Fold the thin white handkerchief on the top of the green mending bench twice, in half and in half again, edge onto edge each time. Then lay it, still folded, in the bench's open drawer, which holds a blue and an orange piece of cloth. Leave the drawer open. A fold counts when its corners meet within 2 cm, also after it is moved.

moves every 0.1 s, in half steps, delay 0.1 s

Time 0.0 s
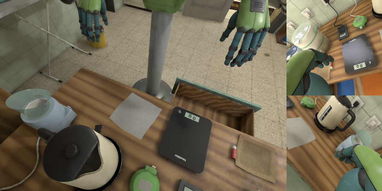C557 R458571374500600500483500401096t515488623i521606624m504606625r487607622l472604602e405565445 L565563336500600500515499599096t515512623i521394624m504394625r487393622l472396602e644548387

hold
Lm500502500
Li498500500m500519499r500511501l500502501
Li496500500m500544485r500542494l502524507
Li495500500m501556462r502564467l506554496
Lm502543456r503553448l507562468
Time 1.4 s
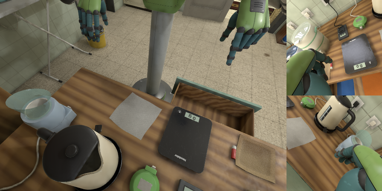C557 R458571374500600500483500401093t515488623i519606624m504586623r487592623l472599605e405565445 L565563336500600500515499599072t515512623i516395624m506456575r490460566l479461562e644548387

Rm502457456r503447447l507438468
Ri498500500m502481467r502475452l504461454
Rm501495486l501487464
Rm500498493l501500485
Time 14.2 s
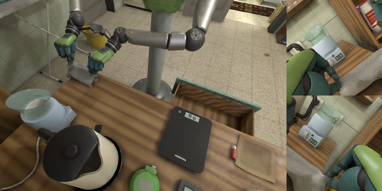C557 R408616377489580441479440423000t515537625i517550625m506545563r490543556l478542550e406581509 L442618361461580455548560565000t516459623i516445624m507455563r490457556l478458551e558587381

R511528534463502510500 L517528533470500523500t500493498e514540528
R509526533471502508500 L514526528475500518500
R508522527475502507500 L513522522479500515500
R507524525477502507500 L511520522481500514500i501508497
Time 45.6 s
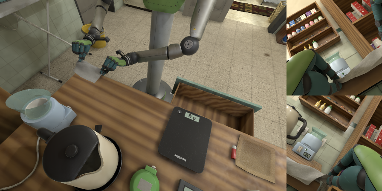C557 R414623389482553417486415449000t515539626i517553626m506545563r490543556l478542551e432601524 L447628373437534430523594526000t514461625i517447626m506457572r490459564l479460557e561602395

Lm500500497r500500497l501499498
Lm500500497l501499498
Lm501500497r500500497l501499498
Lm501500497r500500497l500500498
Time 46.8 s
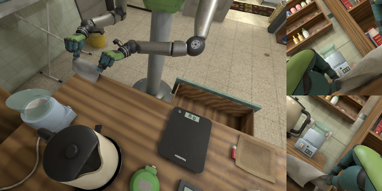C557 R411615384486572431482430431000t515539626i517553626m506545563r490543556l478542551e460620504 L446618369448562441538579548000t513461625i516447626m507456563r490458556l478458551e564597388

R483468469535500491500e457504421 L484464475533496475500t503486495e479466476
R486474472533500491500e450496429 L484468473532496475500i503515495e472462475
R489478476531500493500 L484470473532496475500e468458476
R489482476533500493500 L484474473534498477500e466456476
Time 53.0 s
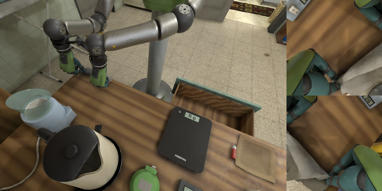C557 R421625371517586547477550416000t514539626i517553626m506545563r490543556l478542551e435601445 L455627355527587542552450570000t512461625i517448626m507455562r490457556l478458551e536561378

R496498491t501493498i499509499m500499507r500498508l501498505
R496496493498500500500t501492498i499511500m500500506r500499505l501499507
R495484495486500503500t500492498i498513498m500500506
R496470503471500508500t500496500i499506500m500500502r500500502
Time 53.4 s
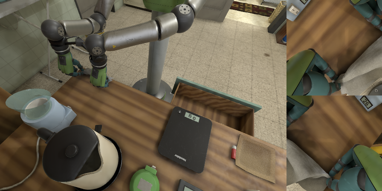C557 R420625369517587546477548415003t515533624i516560625m506544571r490541563l479539557e435601444 L455627355527587542552450570000t512461625i517448626m507455562r490457556l478458551e536561378

R502460518455500511500i500501500m500500502r500500502
R509460533442500514500m500500501r500500502
R517470552436502516500t500501500r500500502e539566627
R526484564436502516500t500497500i500503500e560564647
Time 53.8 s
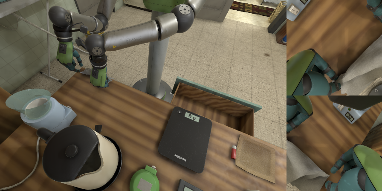C557 R420617373507599511474512404008t515531624i516563625m507543574r490541565l479539559e439612465 L455627355527587542552450570000t512461625i517448626m507455562r490457556l478458551e536561378

R529494568436500516500t500491500i500508500e577554662
R526502564436500516500
R525516560436500518500t500494500
R522530557438502517500i499502500e605494658
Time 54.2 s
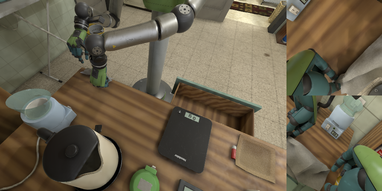C557 R426616384495593463476463410018t515523624i516570625m507544574r490541566l479540559e457620500 L455627355527587543552450569000t512461625i517448626m507455562r490457556l478458551e536561378

R515538544446502514500e572478626
R511544530453502512500
R507542523463502510500
R504532518475500505500
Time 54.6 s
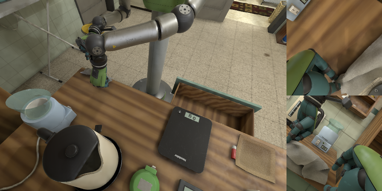C557 R429623392486571431482430431020t515522624i515571625m507543574r490541566l479540559e464614523 L455627355527587542552450570000t512461625i517448626m507455562r490457556l478458551e536561378

R502518510486500503500
hold
hold
hold
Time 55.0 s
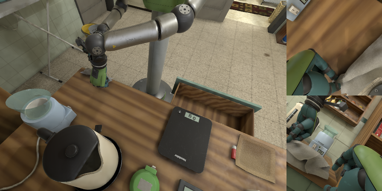C557 R429625394484564425483423438020t515522624i515571625m507543574r490541566l479540559e461611526 L455627355527587542552450570000t512461625i517448626m507455562r490457556l478458551e536561378

R496506493492500502500
R495510485484500503500
R491516477477500505500
R488520472473500508500
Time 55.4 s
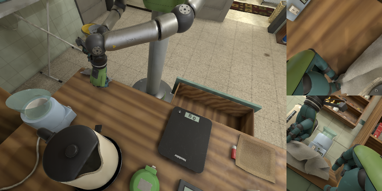C557 R429627391483558420485418444020t515522624i515571625m507543574r490541566l479540559e454611525 L455627355527587542552450570000t512461625i517448626m507455562r490457556l478458551e536561378

R485516466481500506500
R484508464492500502500
R487504468
R489504478500500500500t500503500i500497500
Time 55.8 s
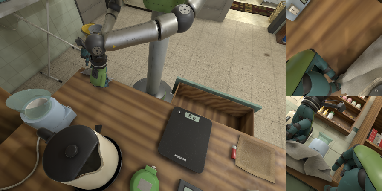C557 R425629384481547414488412455020t515522624i515571625m507543574r490541566l479540559e447612517 L455627355527587542552450570000t512461625i517448626m507455562r490457556l478458551e536561378

Rt500506500i500495500
R500498498i500495500
Rt500505500i500495500
R500498502t500504500i500495500
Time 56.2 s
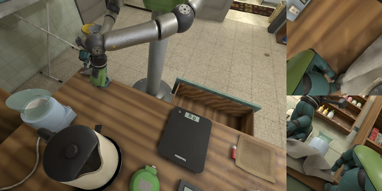C557 R424629382481547414488412454013t515527624i515567625m507543574r490541566l479540559e447612516 L455627355527587542552450570000t512461625i517448626m507455562r490457556l478458551e536561378

R501498504t500504500i501495500
Rt500504500i501495500
R500498502t500504500i501495500
Rt500504500i500495500
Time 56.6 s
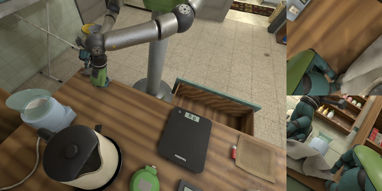C557 R424629382481547414488412454005t515532624i516561626m507543574r490541566l479540559e447612516 L455627355527587542552450570000t512461625i517448626m507455562r490457556l478458551e536561378

R502500502t500504500i500495500
R502500502t499504500i500495500
Rt500505500i501494500
Rt500505500i501494500
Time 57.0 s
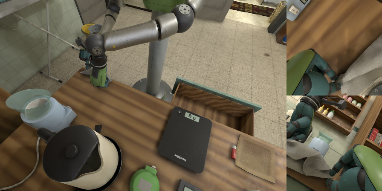C557 R425629382481547414488412454000t515537624i516555626m507543574r490541566l479540559e448612517 L455627355527587542552450570000t512461625i517448626m507455562r490457556l478458551e536561378

Rt500505500i501494499
Rt500506500i501494498
Rt500507499
Rt500507499i500497499
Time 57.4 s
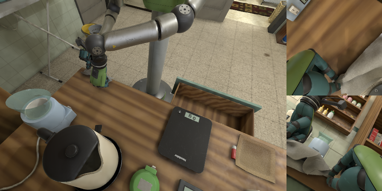C557 R425629382481547414488412454000t515539625i517553626m507543574r490541566l479540559e448612517 L455627355527587542552450570000t512461625i517448626m507455562r490457556l478458551e536561378

Rt501507497i501494498
Rt501511496i502489496m500500497r500500498l500500498
Rt502514495i503485495r500500497
Rm500500497l501500497
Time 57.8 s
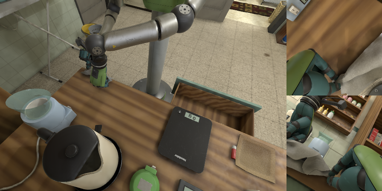C557 R425629382481547414488412454000t515540625i517552626m507544572r490540564l478540558e448612517 L455627355527587542552450570000t512461625i517448626m507455562r490457556l478458551e536561378

Rm500500497r500500497
Rt501514495m500500497r500500497l501501498
Rm500500497l500500498
Rm500500497r500500497l500500498
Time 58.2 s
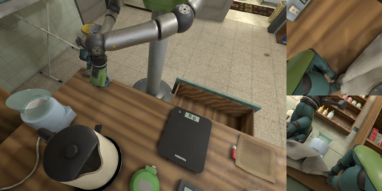C557 R425629382481547414488412454000t515540625i519551626m507544569r490540561l479540555e448612517 L455627355527587542552450570000t512461625i517448626m507455562r490457556l478458551e536561378

Rm500500497l500500498 L497500495
Rm500500497r500501497l500501498 L494500489
Rm500500497l500501498 L493500487t504489496i502511496m500501502r500500501l500500501
Rr500501498l500501498 L496500489t503498498i500501498m500502507r500501504l500501503
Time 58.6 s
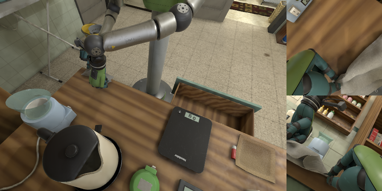C557 R425629382481547414488412454000t515540625i519551626m507544565r490541558l478541553e448612517 L454627353527586543552450569000t512461625i517448626m507455563r490457556l478458551e534561380

Rm500501498r500501498 L496500491t503506499i498489500m500500508r500502508l501502507
Rl500501499 L496498493t503508500m500500510r500502505l500502504
Rm500501499r500501499 L498486492491500506500t503509500i499490500m500500505
Rr499502499 L503472495481500514500t501505500i500496500m500501504r500500502l500500502
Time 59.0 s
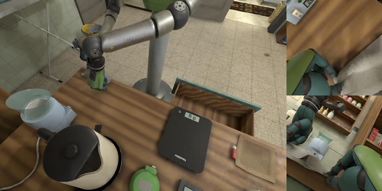C557 R425629382481547414488412454000t515540625i519551626m507545563r490542556l478542551e448612517 L453626351525588540553453571006t515468624i515438626m507456573r490459562l478461556e534560380

L511466506470500523500t500501500i500499500r500500502
L514468519465500526500i500501500e594500450
L518472529463500528500r500500502l500500502
L524478546458500531500
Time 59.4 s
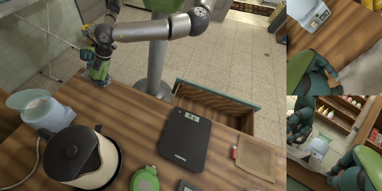C557 R425629382481547414488412454000t515540625i519551626m507545563r489543556l478542551e447612517 L455620352510598519558478578007t515469624i516437626m507457575r490459564l478460558e548560371

L532488563452500535500t500502500i500498500
L534496573449502537500t500508500i500492500
L533504571449500539500t500510500i500490500
L530518565447500540500i499492500e537568521
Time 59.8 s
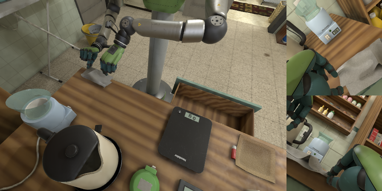C557 R425629382481547414488412454000t515540625i519551626m507545563r489543556l478542551e447612517 L461617366479595478557530576016t515475624i516431625m507457575r490459566l478461560e568569368

L524532556449500537500t500504500e521572530
L518544547454500534500e510570537
L511548534459500529500e502562536
L506540521470500521500
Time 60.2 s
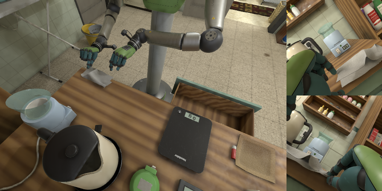C557 R425629382481547414488412454000t515540625i519551626m507545563r489543556l478542551e448612517 L465624375456574448544568559022t515479624i515428625m507457575r490459566l478461560e571583375

L505530515479500515500
L502516508488500509500
hold
hold
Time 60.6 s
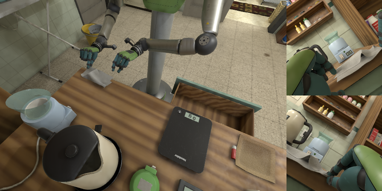C557 R425629382481547414488412454000t515540625i519551626m507545563r489543556l478542551e448612517 L465628377451564441539577551022t515479624i515428625m507457575r490459566l478461560e571588379

hold
L498504492495500503500
L495510485488500509500
L491516477481498514500
